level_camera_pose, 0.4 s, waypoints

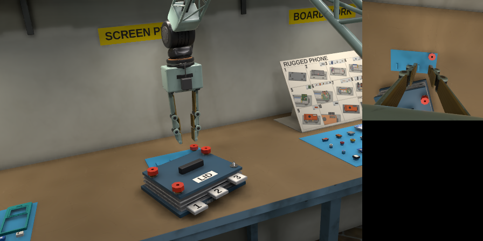R -15 390 1023, 0 100 -1, 96 0 27, 41. Base. Camera 1277, -3 31 95, 100 9 0
R496598506500600499596500527041 B500500500

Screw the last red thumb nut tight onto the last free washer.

R502601518500600500569500572041
